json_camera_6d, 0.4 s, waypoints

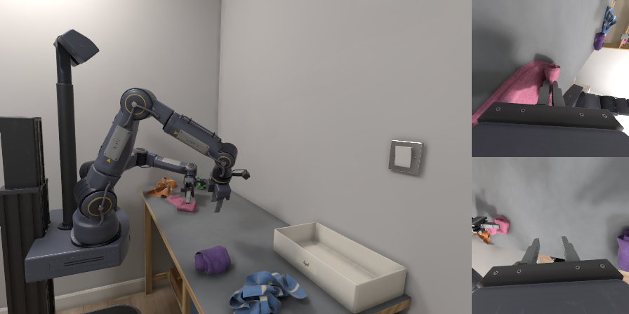R -76 175 1007, -20 80 56, 30 59 -75, 44. L -243 232 1377, 5 70 -72, 8 -72 -69, 5. Base. Camera 1231, 4 -99 -14
{"right": {"position": [-0.076, 0.175, 1.007], "rotation": [0.932, -0.018, 0.363, 0.302, 0.594, -0.745], "gripper": 0.044}, "left": {"position": [-0.243, 0.232, 1.377], "rotation": [0.995, 0.024, 0.097, 0.085, -0.717, -0.692], "gripper": 0.005}, "base": [0.000, 0.000, 0.000]}

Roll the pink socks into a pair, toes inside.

{"right": {"position": [-0.076, 0.176, 1.006], "rotation": [0.937, -0.016, 0.350, 0.289, 0.600, -0.746], "gripper": 0.044}, "left": {"position": [-0.244, 0.234, 1.383], "rotation": [0.995, 0.025, 0.100, 0.087, -0.717, -0.691], "gripper": 0.002}, "base": [0.001, 0.000, 0.000]}
